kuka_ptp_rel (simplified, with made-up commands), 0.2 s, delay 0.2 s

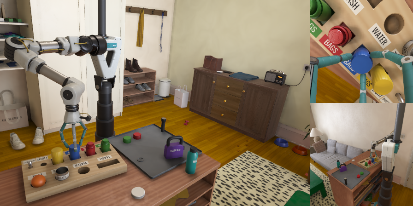R joints 25 93 -52 121 77 -65 122, 366 -509 103, 0 0 -100, -1 -100 0, 51, tips 0 -31 198, 30 13 199, -27 21 199. Torso joints 441. Base. Camera 1262 -1061 738, -56 75 -35, 78 62 8

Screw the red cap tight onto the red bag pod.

PTP_REL {A1 0.89, A2 0.73, A3 1.17, A4 1.46, A5 1.28, A6 -1.67, A7 -1.22}
GRIP(58.3)
SET_thumb({thumb_x 0.0, thumb_y -1.1, thumb_z 0.0})
SET_index({index_x 0.2, index_y 2.4, index_z 0.5})
SET_middle({middle_x -1.6, middle_y -1.5, middle_z 0.0})
